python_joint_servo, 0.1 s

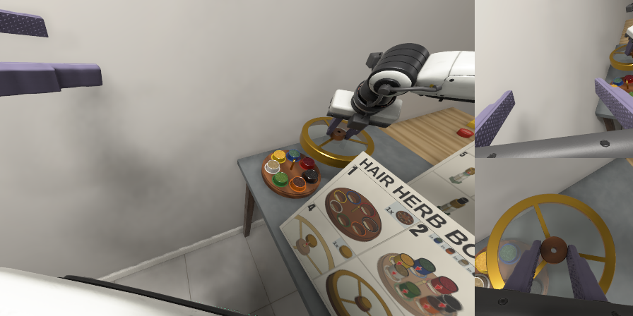R joints 111 37 -113 96 -104 69 75, 610 -219 183, 49 -12 -87, -22 -97 1, 41. L joints 25 60 49 144 -84 94 10, 361 293 449, 88 -38 -29, -45 -85 -25, 128. Torso joints 400. Base. Camera 148 14 518, 66 12 -74, 18 -98 0
right.servo_j([1.943, 0.651, -1.980, 1.673, -1.809, 1.199, 1.305])
right.gripper.move(0.041)
left.servo_j([0.444, 1.045, 0.855, 2.507, -1.467, 1.638, 0.177])
left.gripper.move(0.128)
torso.move(0.400)
base.move(0.000, 0.000, 0.000)

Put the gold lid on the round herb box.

right.servo_j([1.951, 0.478, -1.972, 1.686, -1.796, 1.307, 1.594])
right.gripper.move(0.031)
left.servo_j([0.444, 1.043, 0.856, 2.507, -1.466, 1.639, 0.176])
